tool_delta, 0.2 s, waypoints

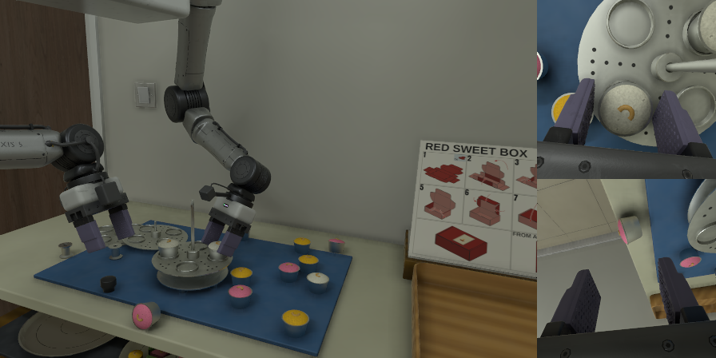R -279 267 631, 38 91 -17, 42 0 91, 58. L -101 335 771, -39 87 -31, -63 0 78, 58. Base. Camera 426, 1 23 97, 100 -4 0

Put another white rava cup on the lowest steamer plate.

R500500500 L501501498500500500500 B500500500
